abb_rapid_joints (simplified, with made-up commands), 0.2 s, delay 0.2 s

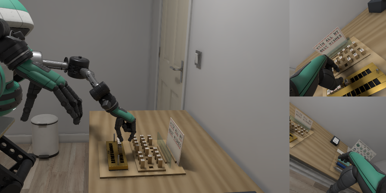R joints -35 70 87 117 90 -98 7, 338 -480 339, 0 0 -100, 100 0 0, 96, tips 15 -12 123, 21 106 124, 4 106 125, -13 107 122, -28 104 102. L joints 89 23 -94 98 45 -80 86, 540 -4 85, 0 0 -100, -100 -9 0, 9, tips 15 -30 124, 15 -64 125, 7 -44 68, -10 -40 61, -22 -40 56. Torso joints 240. Base. Camera 470 -1180 579, 11 96 -26, 99 -11 4
T_ROB_R: MoveAbsJ [-35.2,69.9,87.0,117.1,89.9,-97.7,7.1], v10, fine, tool0;
T_ROB_R: g_MoveTo 96.0;
T_ROB_R: Set_thumb [14.9,-12.1,123.1];
T_ROB_R: Set_index [21.1,105.7,124.2];
T_ROB_R: Set_middle [3.9,106.3,125.3];
T_ROB_R: Set_ring [-12.5,106.7,121.6];
T_ROB_R: Set_little [-28.2,104.4,102.2];
T_ROB_L: MoveAbsJ [89.3,23.4,-93.5,98.1,44.6,-79.7,85.7], v10, fine, tool0;
T_ROB_L: g_MoveTo 8.5;
T_ROB_L: Set_thumb [15.3,-30.5,124.3];
T_ROB_L: Set_index [15.1,-63.9,125.3];
T_ROB_L: Set_middle [6.7,-44.0,67.8];
T_ROB_L: Set_ring [-10.3,-40.5,61.3];
T_ROB_L: Set_little [-21.7,-39.6,56.2];
Set_torso [239.8];
Set_base [0.0,0.0,0.0];

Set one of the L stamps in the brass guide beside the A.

T_ROB_L: MoveAbsJ [88.3,21.9,-94.6,86.9,45.0,-71.1,79.0], v300, fine, tool0;
T_ROB_L: g_MoveTo 8.8;
T_ROB_L: Set_thumb [15.4,-30.2,124.3];
T_ROB_L: Set_index [15.4,-63.5,125.2];
T_ROB_L: Set_middle [5.8,-43.8,73.6];
T_ROB_L: Set_ring [-10.2,-40.4,64.3];
T_ROB_L: Set_little [-21.5,-39.4,59.0];
Set_base [-0.2,-0.1,0.0];
